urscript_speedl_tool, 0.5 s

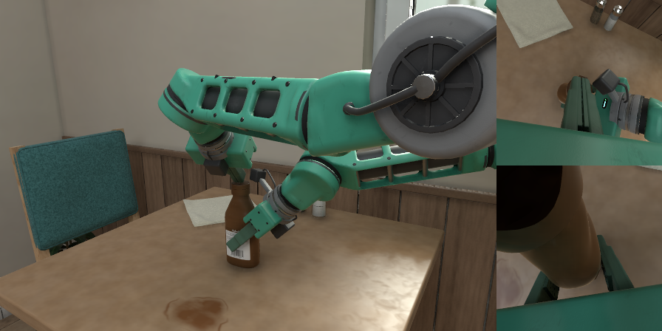R -30 350 724, -61 70 37, 53 1 85, 45. L -20 217 731, 27 71 65, 92 1 -39, 0. Camera 1146, -1 25 97, 100 3 0

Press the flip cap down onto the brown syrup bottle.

speedl(in_tool([0.001, -0.001, 0.000, 0.00, 0.00, 0.01]), a=5) # right
rq_move(158) # right
speedl(in_tool([-0.005, 0.000, 0.007, 0.00, 0.00, 0.00]), a=5) # left
rq_move(255) # left
